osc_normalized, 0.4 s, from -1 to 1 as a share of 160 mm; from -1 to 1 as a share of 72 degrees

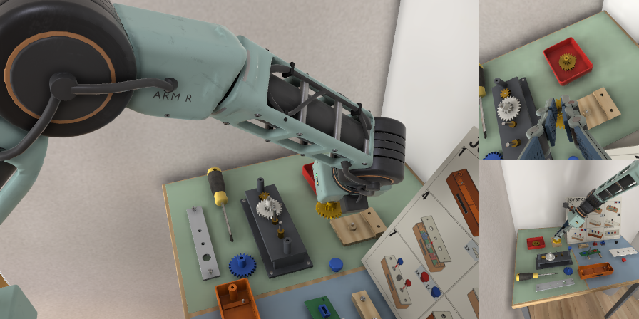R 612 233 105, 11 57 -82, 98 -17 1, 10. Base. Camera 362 -263 652, 14 76 -64, 97 -24 -7

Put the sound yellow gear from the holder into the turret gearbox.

[-0.427, 0.094, 0.094, -0.001, 0.001, 0.088, 1.00, 0.000, 0.000, 0.000]
